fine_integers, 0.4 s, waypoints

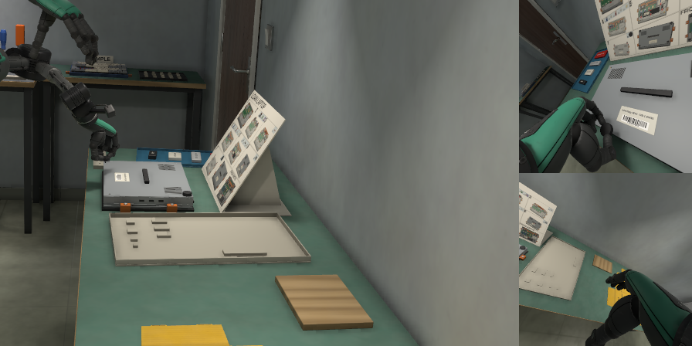R 438 -195 443, 0 0 -100, 100 0 0, 96, tips 15 -12 123, 21 106 124, 4 106 125, -13 107 122, -28 104 102. L 387 342 78, 0 0 -100, -42 -91 0, 10, tips 18 -29 106, 18 -64 108, 7 -45 63, -10 -42 56, -22 -42 51. Base. Camera 906 -1664 658, -4 96 -27, 99 6 8
43808,-19547,44292,22199,22200,-21,9600,1495,-1203,12307,2112,10564,12424,395,10633,12533,-1254,10668,12163,-2815,10435,10223,38701,34166,7823,-30641,6729,13,998,1785,-2926,10640,1760,-6368,10796,654,-4479,6322,-1035,-4222,5591,-2206,-4201,5062,0,0,0

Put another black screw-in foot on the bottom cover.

43823,-19574,44277,22204,22210,-14,9600,1492,-1200,12307,2112,10562,12425,393,10631,12533,-1256,10666,12164,-2816,10434,10224,43345,20505,7690,-30680,6902,110,0,1846,-3741,10259,1974,-5463,10401,656,-4486,6322,-1057,-4244,5578,-2167,-4201,5047,-5,-10,-1
